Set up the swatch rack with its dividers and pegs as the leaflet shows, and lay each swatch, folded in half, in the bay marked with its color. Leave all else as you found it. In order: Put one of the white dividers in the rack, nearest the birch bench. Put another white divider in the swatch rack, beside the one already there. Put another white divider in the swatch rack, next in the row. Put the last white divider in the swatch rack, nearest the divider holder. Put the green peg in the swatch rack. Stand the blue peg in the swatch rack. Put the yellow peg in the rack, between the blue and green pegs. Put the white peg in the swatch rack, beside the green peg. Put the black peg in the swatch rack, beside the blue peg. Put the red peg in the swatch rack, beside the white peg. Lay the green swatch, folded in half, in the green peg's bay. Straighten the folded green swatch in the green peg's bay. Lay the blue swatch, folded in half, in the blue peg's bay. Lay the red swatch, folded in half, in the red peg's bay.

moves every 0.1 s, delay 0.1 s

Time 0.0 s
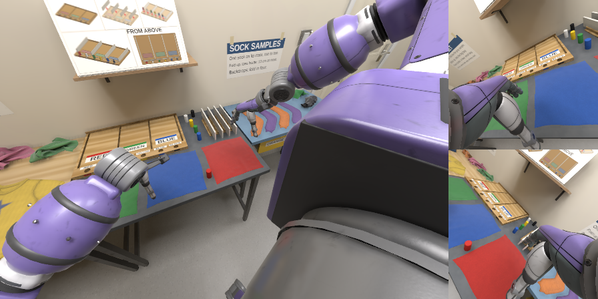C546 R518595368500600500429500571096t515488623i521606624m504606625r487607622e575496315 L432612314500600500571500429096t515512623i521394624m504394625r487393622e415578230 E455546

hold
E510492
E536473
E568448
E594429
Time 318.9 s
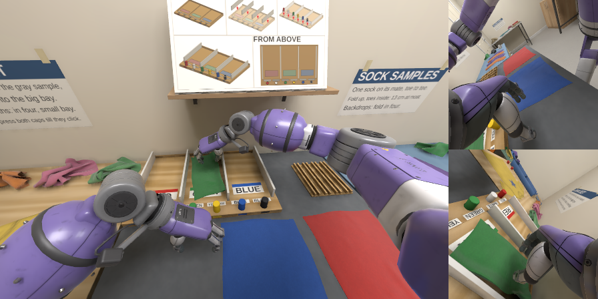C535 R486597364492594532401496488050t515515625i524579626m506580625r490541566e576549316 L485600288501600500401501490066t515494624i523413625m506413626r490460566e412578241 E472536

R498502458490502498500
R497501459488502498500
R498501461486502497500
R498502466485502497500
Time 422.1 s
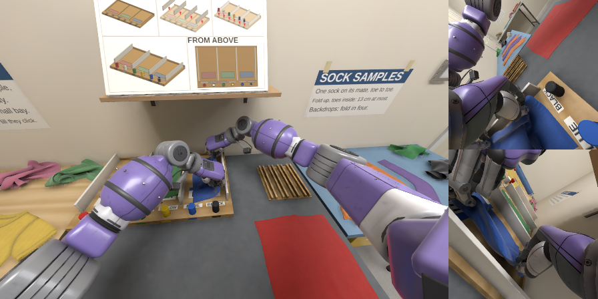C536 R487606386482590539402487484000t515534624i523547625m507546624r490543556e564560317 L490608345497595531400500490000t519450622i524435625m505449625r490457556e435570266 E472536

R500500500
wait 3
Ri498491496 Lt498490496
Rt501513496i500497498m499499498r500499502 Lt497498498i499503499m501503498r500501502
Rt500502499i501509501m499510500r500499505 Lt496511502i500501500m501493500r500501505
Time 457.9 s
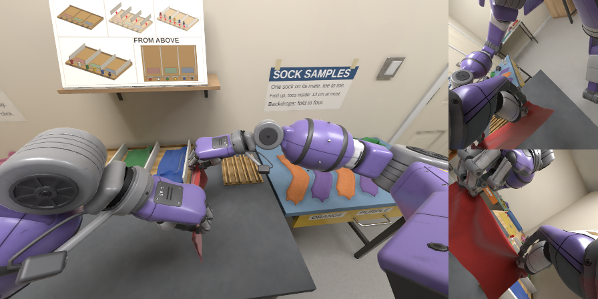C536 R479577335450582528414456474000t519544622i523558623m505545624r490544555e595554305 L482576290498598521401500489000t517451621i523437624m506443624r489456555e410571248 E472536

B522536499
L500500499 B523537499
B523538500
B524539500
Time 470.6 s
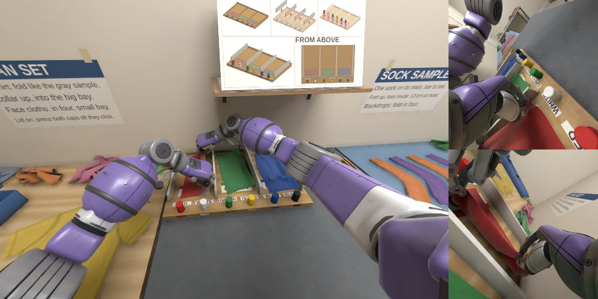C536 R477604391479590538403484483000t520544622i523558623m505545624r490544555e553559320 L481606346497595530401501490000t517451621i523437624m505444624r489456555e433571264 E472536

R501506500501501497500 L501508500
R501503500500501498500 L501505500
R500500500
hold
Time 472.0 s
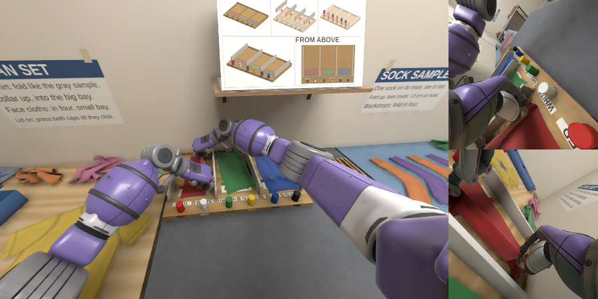C536 R475609390488591540401493486000t520544622i523558623m505545624r490544555e549559321 L480610346496595530401500490000t517451621i523437624m505444624r489456555e433572264 E472536

hold
R503498501 L502499500
R505496501 L503498500
R507495501 L504497500501500500500
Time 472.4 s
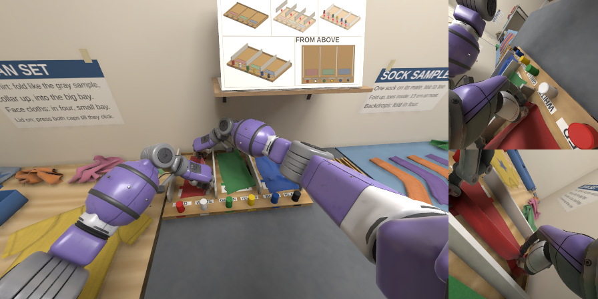C536 R475609391488591540401493486000t520544622i523558623m505545624r490544555e550559321 L481610346497595530401500490000t517451621i523437624m505444624r489456555e433572264 E472536

R507495501500500501500 L504498500
hold
hold
L500500500
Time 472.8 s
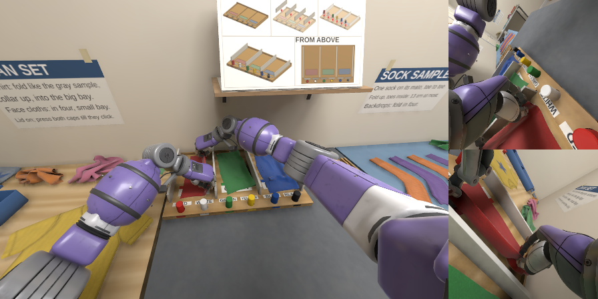C536 R477607391487591540401492486000t520544622i523558623m505545624r490544555e552559321 L482609346496595531401500490000t517451621i523437624m506444624r489456555e434572264 E472536

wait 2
Rt497504498i500499500m501500498r500499502 Lt499498499i499502500m500503498r501501503
Rt496493501i500504501m501512500r500499505 Lt498511502i500500501m501496500r501501505
Rt495485503i501506502m501519502r500497508 Lt498520503i500498501m501491501r501503508
Rt495483503i500506502m501519502r500499506 Lt498521503i501497501m501491501r500501506
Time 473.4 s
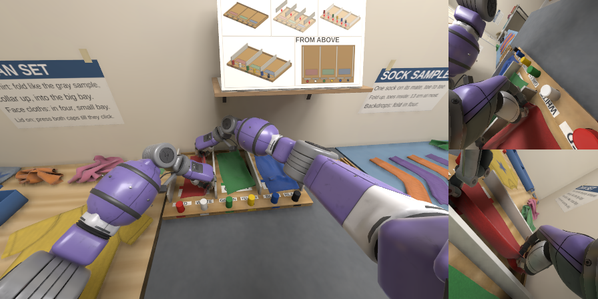C536 R477607391487591540401492486000t519542622i523560624m506551623r490542559e552559321 L482609346497595531401500490001t516456622i523437625m506442624r490458559e434572264 E472536

Rt497488502m501512501r500499505 Lr500501505
Rt499496500m500504500r500499503 Lt500505500i500499500r500501503
Lt500501500
Rm500499500
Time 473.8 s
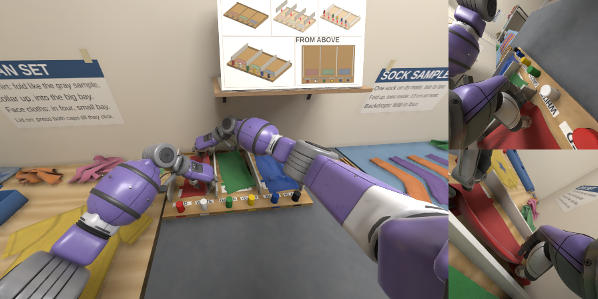C536 R477607391487591540401492486023t515528624i523565626m506566625r490540565e552559321 L482609346497595531401500490023t515472624i524434626m507435625r490460566e434572264 E472536

hold
Lm500498500
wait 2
R502495499500500501500 L501495500m500498501
R503489499499499502500 L502489500e497493502
R503487499499499502500 L503487499
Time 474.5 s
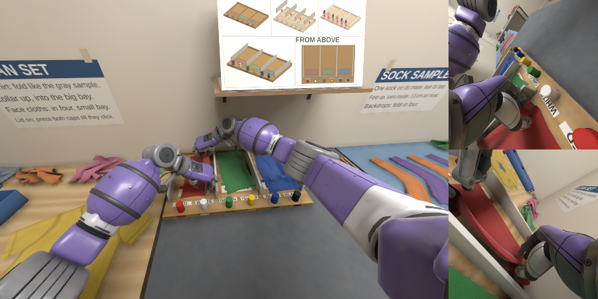C536 R478606391487591540401492486022t515528624i523565626m506565625r490540566e553559321 L482608346497595531401500489023t515473624i523434625m506434625r490460566e434572264 E472536

R502487499500499503500 L502486499499499500500m500501500
R501484496499498505500 L501482497498499499500
R502480494499496508500 L500476495498500499500
R501477492499496510500e514498499 L499474493498500500500
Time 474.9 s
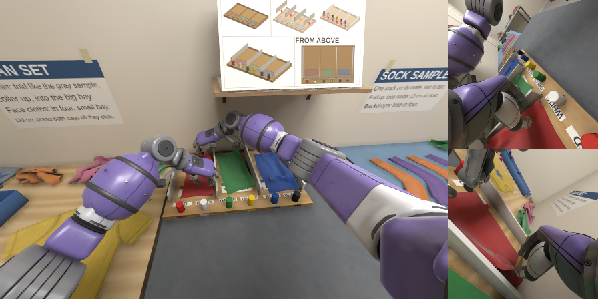C536 R478600390481590538402487484022t515528624i523565626m506565625r490540566e556558321 L483602345497595530401500489023t515473624i523434625m506434625r490460566e432569265 E472536

R501480492499496509500 L499476494498500500500
R500487496 L499485496
hold
hold
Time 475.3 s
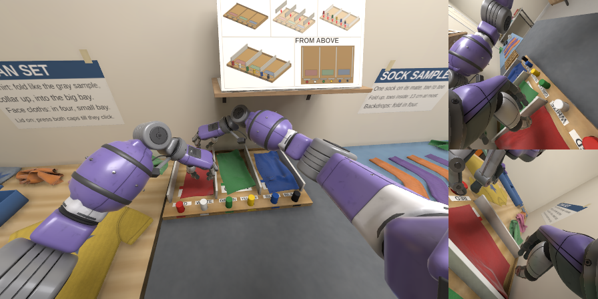C536 R478592387469588536405475479022t515528624i523565626m506565625r490540566e561557320 L483592342497596528401500489023t515473624i523434625m506434625r490460566e430566266 E472536

R500500500
R501500500500500501500
hold
hold
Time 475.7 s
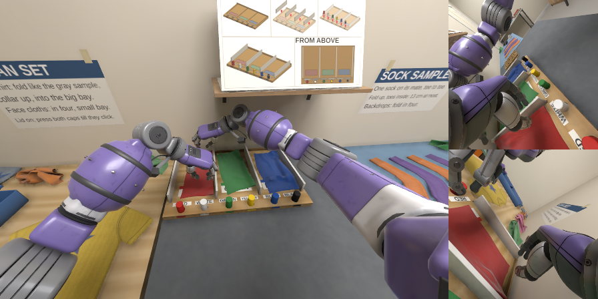C536 R478592387469588536406475479022t515528624i523565626m506565625r490540566e561557320 L483592342497596528401500489023t515473624i523434625m506434625r490460566e430566266 E472536

hold
R497505501500501496500t500504500i500494499m500495500 L498497493499500500500
R495510502501503492500 L496494485
R493511502501504491500t500504500m500495500 L493492482499501500500
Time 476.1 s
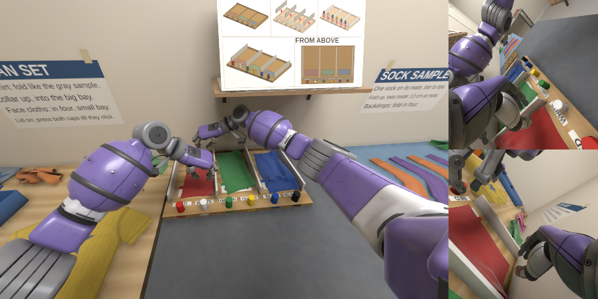C536 R478593387470588536405477480020t515529624i523564626m506564625r490540566e560557320 L482592341497596527401500489023t515472624i523434625m506434625r490460566e429566266 E472536

R494511502501504492500i501500500m500499500 L494492482
R495511502501504492500t501504499i500499500m500498499 L495493483
R495511503501503491500t500501500m500499500 L494493482498500500500
R494511504501503491500t500502500m500498500 L491494477
